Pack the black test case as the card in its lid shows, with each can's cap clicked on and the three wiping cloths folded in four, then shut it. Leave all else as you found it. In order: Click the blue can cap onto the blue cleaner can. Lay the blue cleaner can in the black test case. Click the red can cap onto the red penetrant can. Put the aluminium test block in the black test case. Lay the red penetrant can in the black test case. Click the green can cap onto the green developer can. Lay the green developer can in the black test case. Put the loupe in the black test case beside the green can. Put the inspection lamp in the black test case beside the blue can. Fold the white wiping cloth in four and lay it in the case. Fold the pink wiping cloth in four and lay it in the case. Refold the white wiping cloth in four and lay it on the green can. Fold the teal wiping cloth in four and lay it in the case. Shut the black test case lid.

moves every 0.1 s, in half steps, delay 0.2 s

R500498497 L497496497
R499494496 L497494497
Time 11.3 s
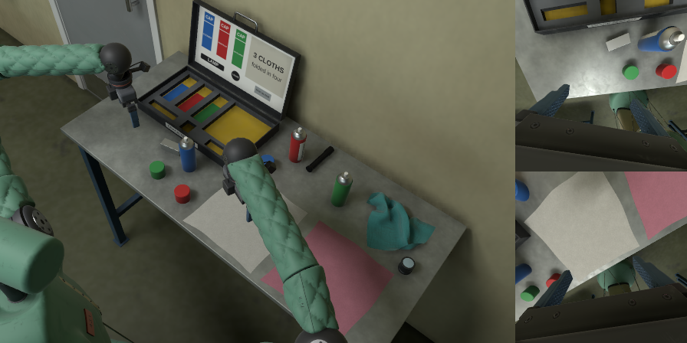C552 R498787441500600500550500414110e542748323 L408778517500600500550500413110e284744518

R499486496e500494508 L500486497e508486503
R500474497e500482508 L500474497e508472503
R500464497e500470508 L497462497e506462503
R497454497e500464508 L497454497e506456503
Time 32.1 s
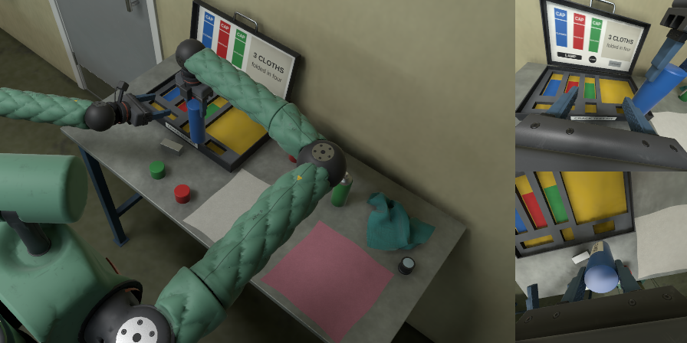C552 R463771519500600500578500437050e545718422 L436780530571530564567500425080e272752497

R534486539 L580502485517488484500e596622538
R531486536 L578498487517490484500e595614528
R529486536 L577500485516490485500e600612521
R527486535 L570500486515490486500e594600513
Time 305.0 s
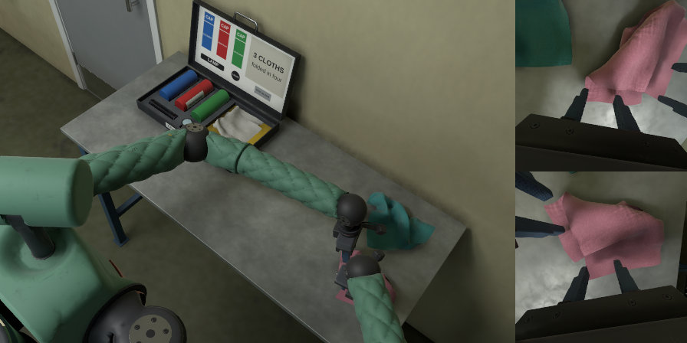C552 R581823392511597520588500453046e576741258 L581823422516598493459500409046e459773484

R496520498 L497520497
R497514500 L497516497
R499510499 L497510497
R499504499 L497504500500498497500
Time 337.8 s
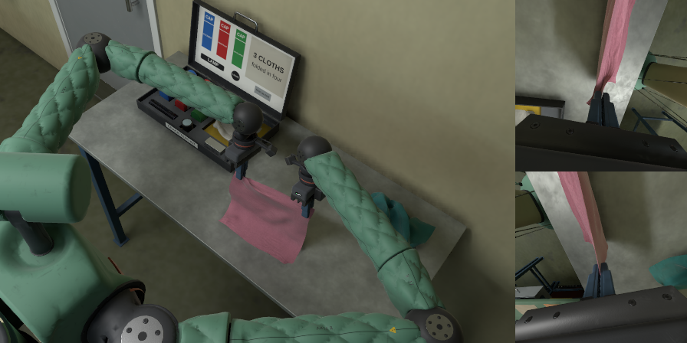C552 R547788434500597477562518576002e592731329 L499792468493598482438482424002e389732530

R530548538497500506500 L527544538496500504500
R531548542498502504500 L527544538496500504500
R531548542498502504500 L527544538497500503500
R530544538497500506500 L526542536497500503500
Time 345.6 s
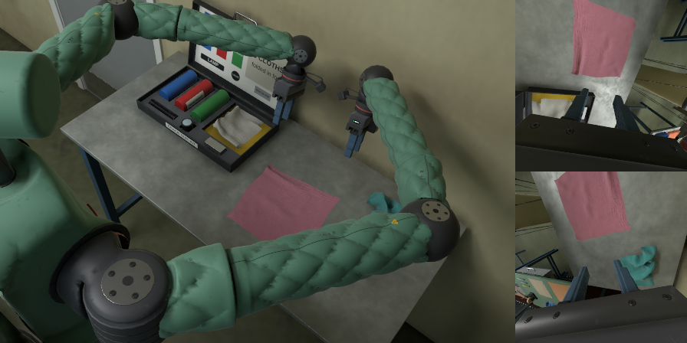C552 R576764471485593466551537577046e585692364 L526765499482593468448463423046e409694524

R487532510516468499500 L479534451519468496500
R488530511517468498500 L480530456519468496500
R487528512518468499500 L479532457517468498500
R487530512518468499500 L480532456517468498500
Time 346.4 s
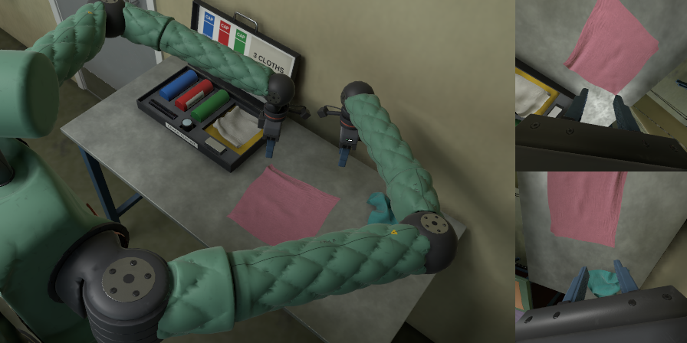C552 R572778476498599485510515598046e585699359 L519779481497599488489488401046e403695526

R484528512516468499500 L487536457513468499500
R484530512516468499500 L491540456509466497500
R477540511510466499500 L493546455504464499500
R471548513504466499500 L497546456500464500500
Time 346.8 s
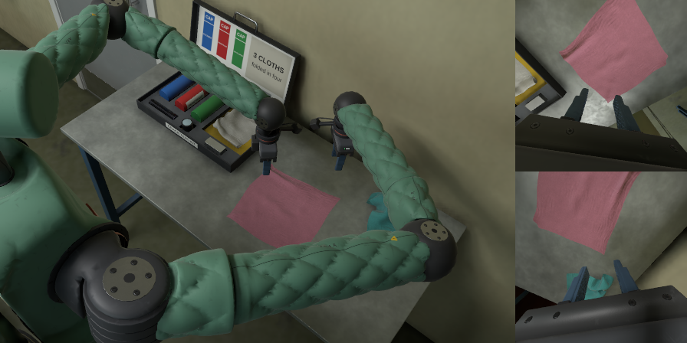C552 R569785479500600497486503599046e585702357 L516788471500600499512499401046e407697525

R464556515500464500500 L499550455500464500500
R464556515500464500500e480532540 L501550455500464500500
R463554513500464500500e479532542 L503548453500464500500
R463554510500464500500e479530539 L503550453499462499500
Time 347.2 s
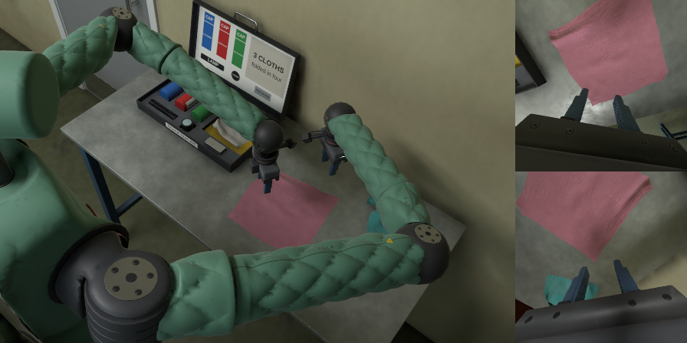C552 R564796482500600500462500592046e583707361 L516799462500600501538500407046e412706521

R463556510500464500500 L503550453499462499500
R467552512501464499500 L503548456500464500500
R463554513501462499500 L501550455500464500500e529548473
R464554512500464500500 L501550455500464500500
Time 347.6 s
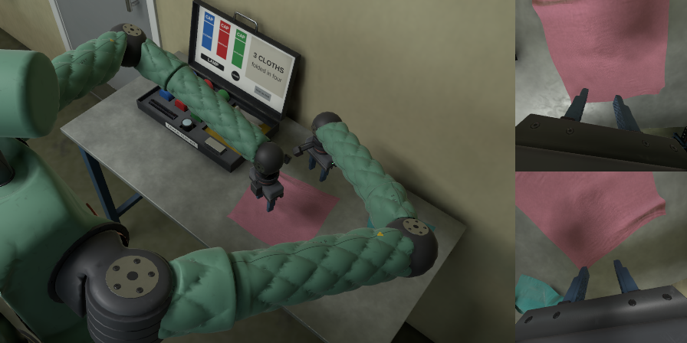C552 R557808485500600500439500579046e580713367 L517809453500600500561500421046e416716517

R467548512500468500500 L503544459501468499500
R471542510500472500500 L501540463501472499500
R479530506501478499500 L499528473499478499500
R484518504501486499500 L498518483499484499500
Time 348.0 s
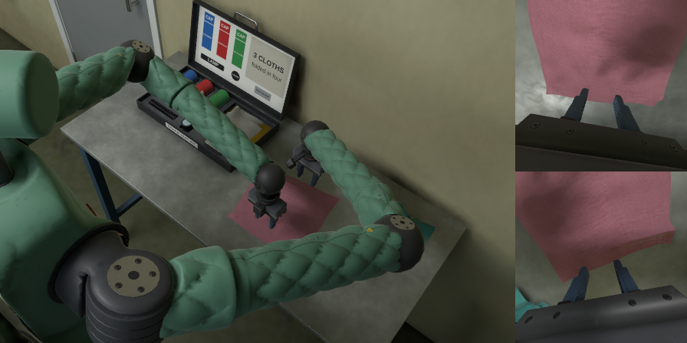C552 R550820487500600500421500561046e576718372 L518820444500600501579500439046e421726512

R491508503500494500500 L497506491
L497500494
hold
hold
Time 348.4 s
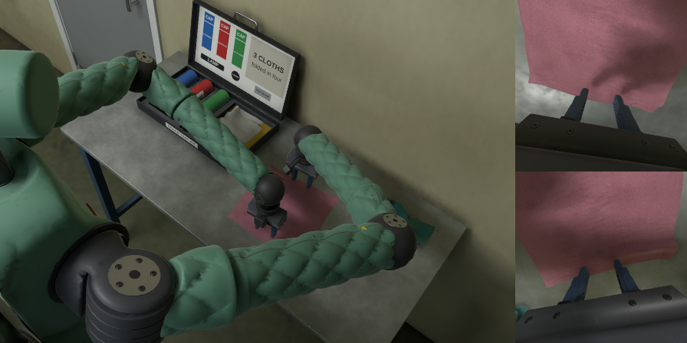C552 R548824488500600500416500554046e575720374 L518824441501600500585500447046e421729510

R497502497 L497502500
R496508498500498500500 L499508501
R496516498 L499518501
R496520498 L499522501
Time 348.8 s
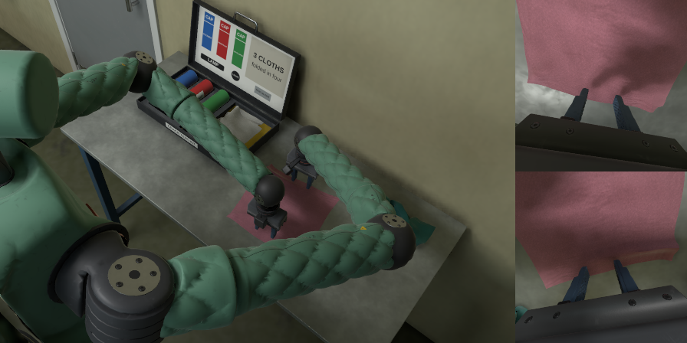C552 R548825488500600500415500553046e575721374 L518825441501600500584500446046e421729510

R497518497e487514518 L497518500501500501500
R499512499 L499512499
L499504499500500500500
hold
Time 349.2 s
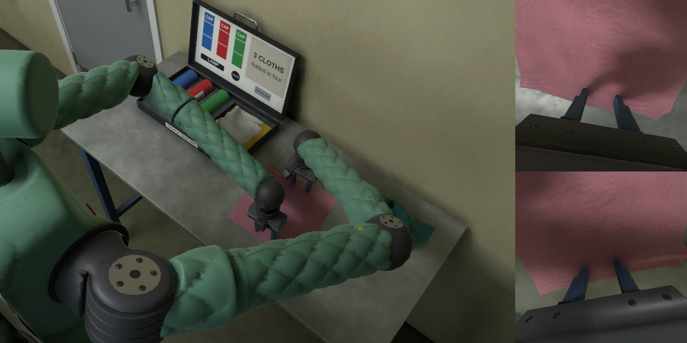C552 R548829488500600500415500553046e574722374 L519829441500600500584500446046e421731509

R497502500
hold
R497502500500500500497 L497502500500500500497
R497502500500500500496
hold
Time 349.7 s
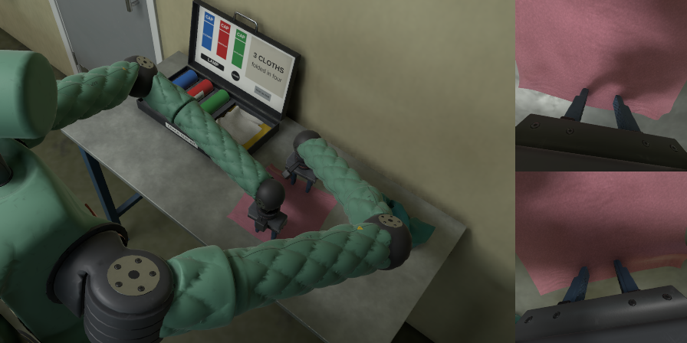C552 R548829488500600500415500553046e574722375 L519829441500600500584500446046e421732509

R497502500500500500497 L497502500500500500497
hold
R496502498500500500497 L494502500500500500497
hold
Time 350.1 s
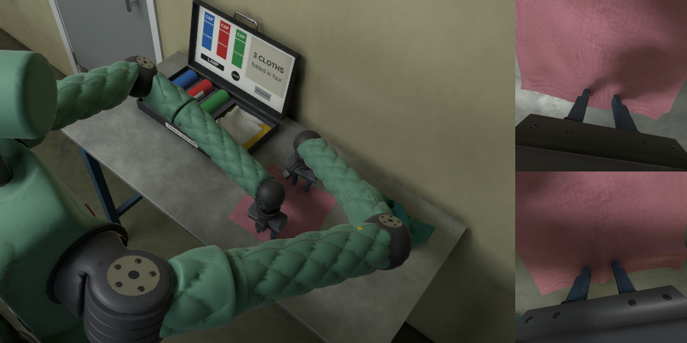C552 R548829488500600500415500553039e574722375 L519829441500600500584500446040e421732509

R497502500500500500497 L497502500500500500497
L497502500
R496502498500500500497 L497502500500500500497
hold
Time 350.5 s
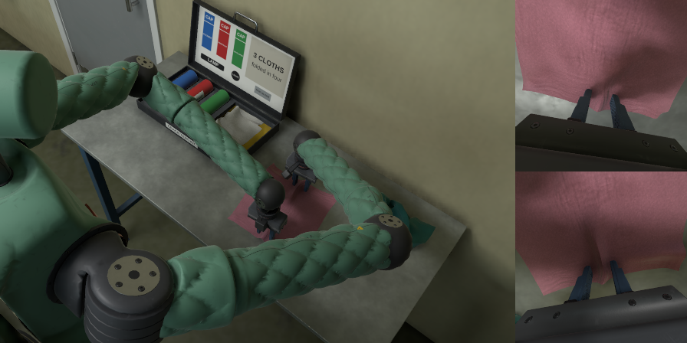C552 R548829488501600500415500553033e574722375 L519829441500600500584500446034e421732509

R497502500500500500497 L496502498500500500497
hold
R497502500500500500497 L496502498500500500497
hold
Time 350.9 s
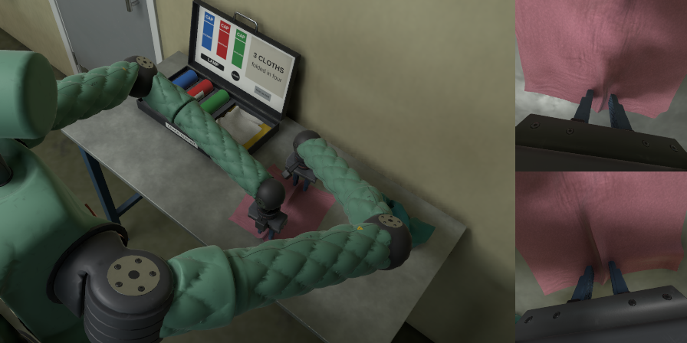C552 R548829488501600500415500553028e574722375 L519829441500600500584500447029e421732509

R496502498500500500497 L497502500500500500497
Le506500497
R499502499500500500497 L496502501500500500497
hold
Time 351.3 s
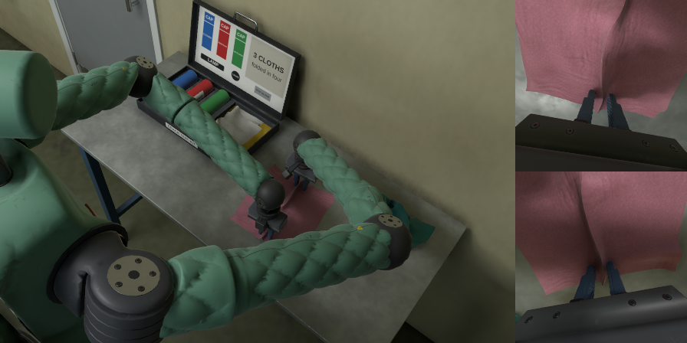C552 R548829488501600500415500553022e574722375 L519829441500600500585500447023e421731509

R497502500499500501497 L497502500500500500497
hold
R496502498500500500497 L497502500500500500497
hold
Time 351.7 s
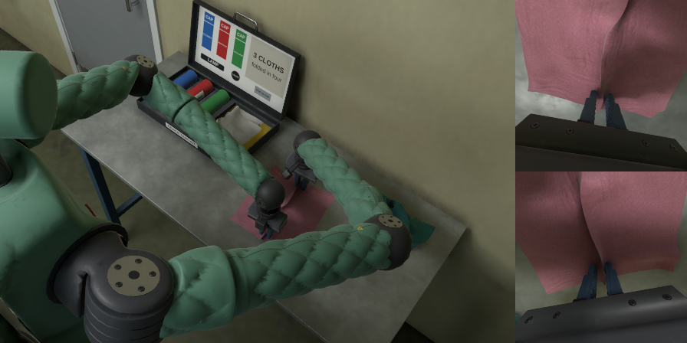C552 R548829488500600500415500553016e574722375 L519829441500600500584500447017e421731509

R496502498500500500497 L496502498501500499497
hold
R497502500500500500497 L497502500500500500497
hold
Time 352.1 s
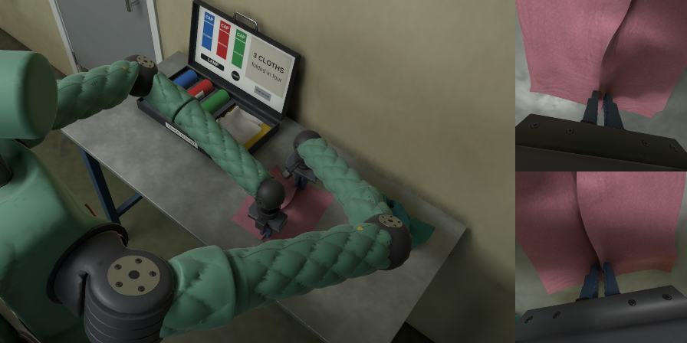C552 R548829488500600500415500553011e574722374 L519829441500600500584500446011e421731509

R499502499500500500497 L497502500500500500497
hold
hold
hold
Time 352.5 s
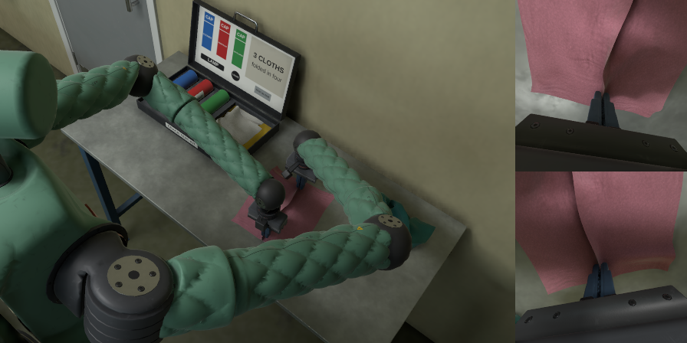C552 R548829488500600500415500553002e574722374 L519829441500600500584500446002e421731509

hold
R496492498500500500507 L497492500
R496480498 L497480500
R497464500 L497462500
R497450500 L496448498
R496438498 L496434498e504470510
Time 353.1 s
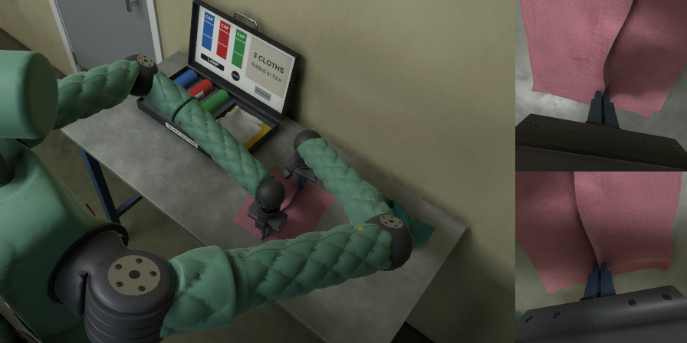C552 R548827488500600500415500553002e575721374 L519827441500600500584500446002e421730510

R497430497 L496428498e505464511
R497430500 L496428498e502466511
R497430500 L497428500e502464511
R492430500 L490428498
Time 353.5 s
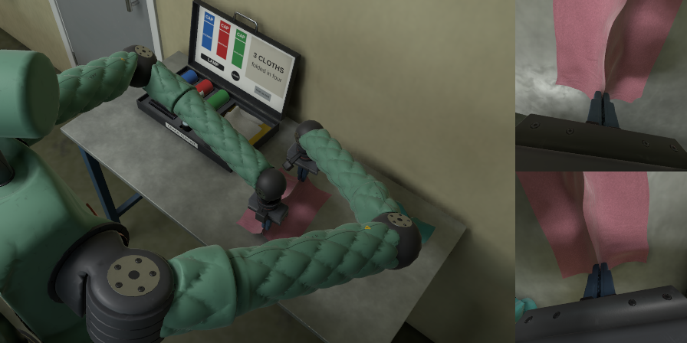C552 R548814488500600501415500553002e578714371 L518813441500600500584500446002e421722513

R487432498e504470507 L482430498
R473442492497502500500 L463442493
R459448489 L448454491500502500500
R444464487500504500500 L435470490500504500500
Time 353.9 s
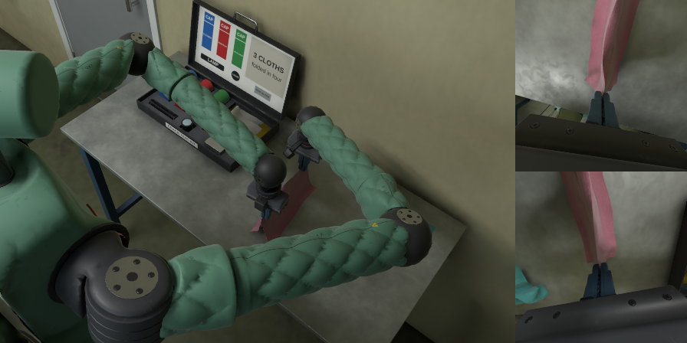C552 R547801488500600501415500553002e580707371 L516799440500600500585500447002e418714516

R435476484500506500500 L430484489500506500500
R433490481 L428494488500506500500
R434494482500504500500 L428496488501506501500e461500514
R434498482500506500500 L428498488e461498514
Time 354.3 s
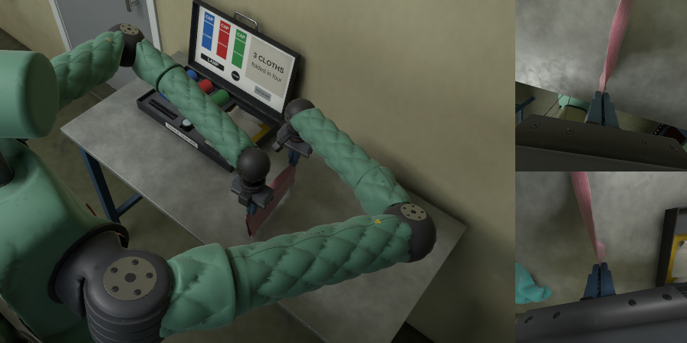C552 R535794485500600500417500556002e580706371 L503794438501600500583500444002e410713520

R433496481500506500500 L428496488500504500500e459496514
R433496481499504501500 L428496488499506501500
R434496482499504501500 L428496491499506501500
R433496484500506500500e485510528 L428498491500504500500
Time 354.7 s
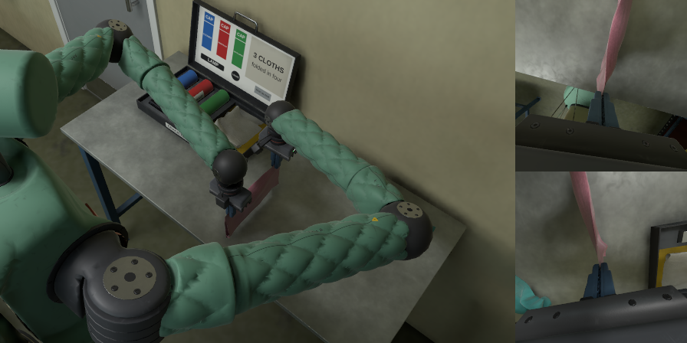C552 R522794481500600500419500559002e579707373 L488794436500600500581500441002e401712524

R431496488500506500500e483508532 L428498491500504500500
R429498495500504500500 L427498495500504500500
R432498501500504500500 L429500504500504500500
R435500512 L430500514e437488512
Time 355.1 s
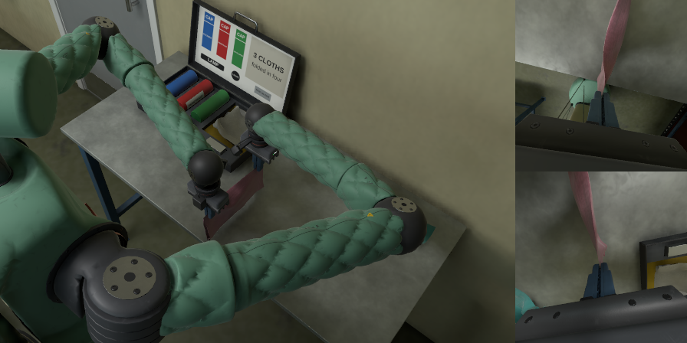C552 R507794478500600500422500562002e576708378 L473793434500600500579500438002e390713526

R439500519 L434500521
R444502522 L441502525
R453502523 L451502524
R467500517 L464500517
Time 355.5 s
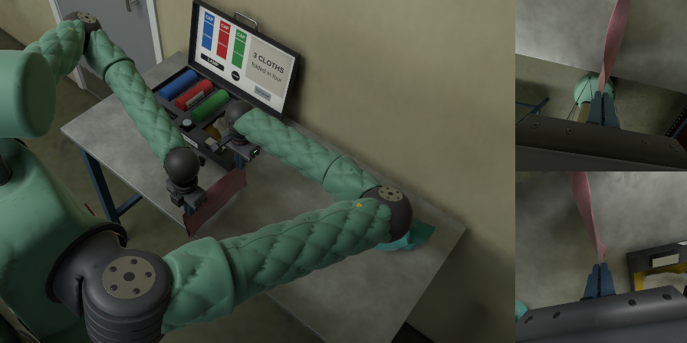C552 R494794482500600500422500563002e571711387 L459794438501600500578500437002e376711529

R477498511 L476500512500500503500
R491498503 L489500502
R496498498
hold
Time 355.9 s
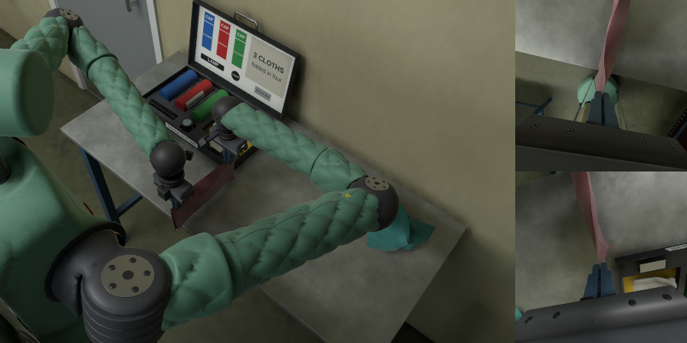C552 R488795485500600500422500563002e568712392 L452794442500600500578500437002e369710530

hold
hold
hold
R502498496
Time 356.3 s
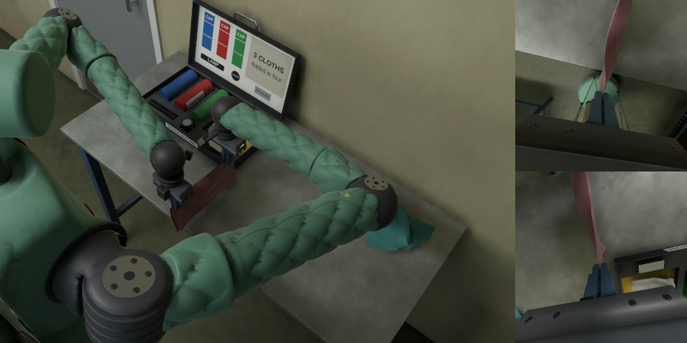C552 R487795486500600500422500563002e568712392 L452795442500600500578500437002e368710530

L502498496
hold
R502496496
hold
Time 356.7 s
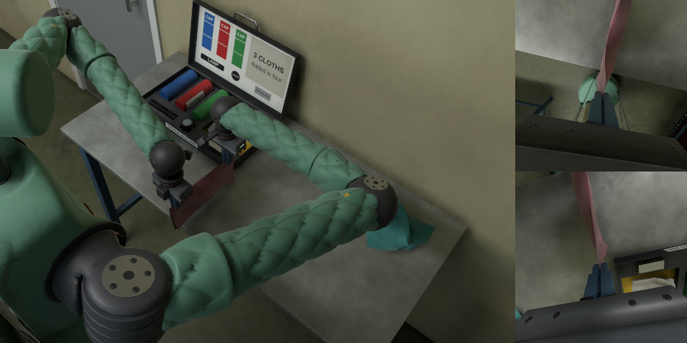C552 R487795485500600500422500563002e568712392 L452795442500600500578500437002e369710530

hold
hold
hold
hold
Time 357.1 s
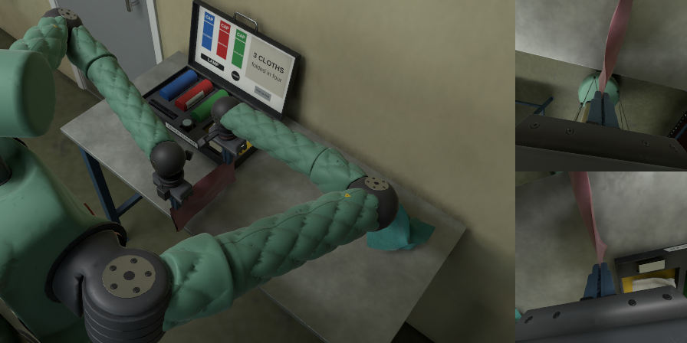C552 R488795485500600500422500563002e568712392 L452795442500600500578500437002e369710530

L502498496
hold
hold
hold
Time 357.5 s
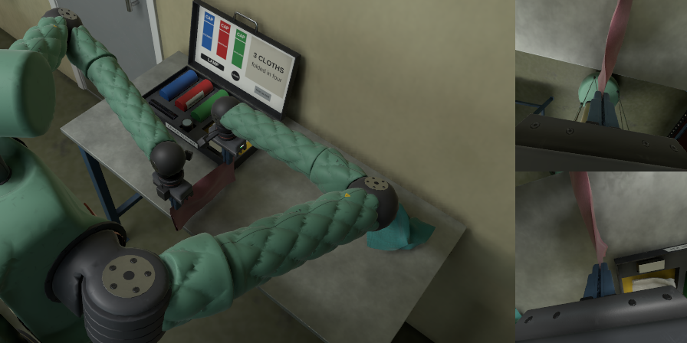C552 R488795485500600500422500563002e568712392 L452795442500600500578500437002e369710530

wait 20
R496502501499500499500 L496504501500500497500
R490508507497500497500 L489510505499500496500
R481516512497500494500 L481516512497502494500
R477520519496500493500 L475520518496502493500
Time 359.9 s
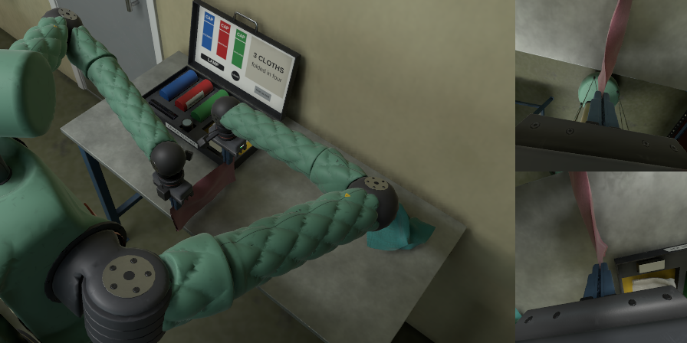C552 R487795486501600499422501563002e566713394 L452795443501600500578499437002e366711530

R471526522493500490500e456510555 L473528520492500488500e424500498
R470530523489500486500e446508565 L470532523489500486500
R468532522488500484500e439510569 L468532525489500486500
R467532523488500484500 L467532523489500486500
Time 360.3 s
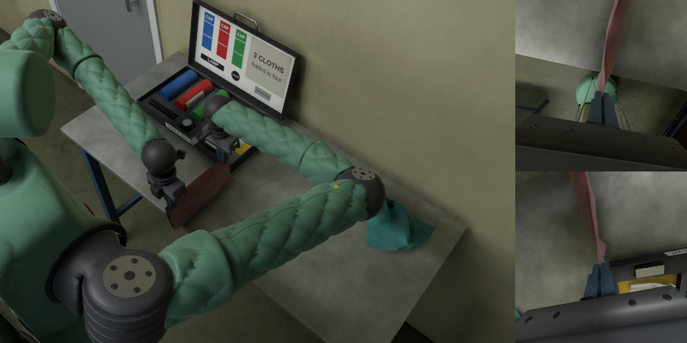C552 R482801490507600495423509563002e558714404 L447801447507600495577491437002e350711529

R468534522489500486500 L468534522488500484500
R471532522489500486500 L471534522488500484500
R471534522488500484500 L471534522488500484500
R470532520489500486500 L471532522488500484500
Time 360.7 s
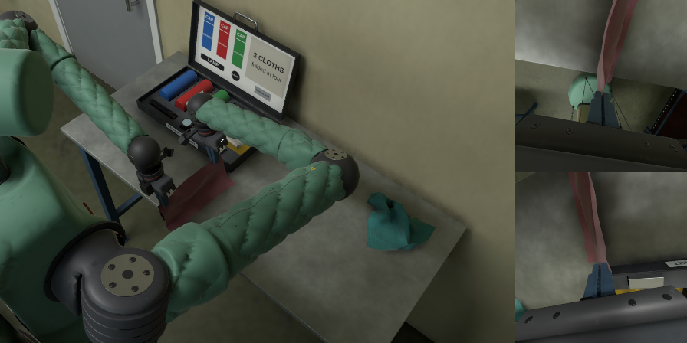C552 R475808496518597485424523561002e546717416 L440808452518597486575477438002e330712525

R468532522489500486500 L468534522486500485500
R471534522489500483500 L470534523488500487500
R470534523491500484500 L471534522489500486500
R470534523492500488500 L471534522490500487500e459488486
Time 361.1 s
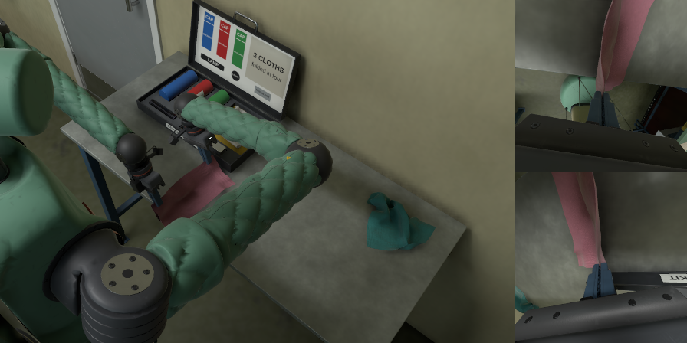C552 R469816501528593476428537559002e531721427 L433816458529593477572463441002e315712521

R471530519493500490500 L471532519492500488500
R477524516493500490500 L475526518495500491500
R483518511496500493500 L481520512496500493500
R487512507496500496500 L489512505496500496500
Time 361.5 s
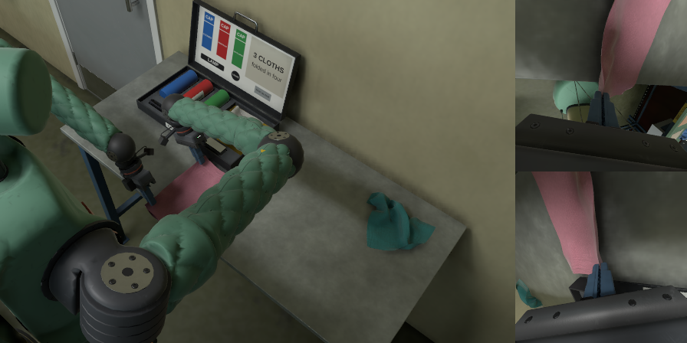C552 R463823506536588470432547556002e517725434 L427823463537588471568453444002e306710517

R494504503 L494506500
L499500499
hold
hold
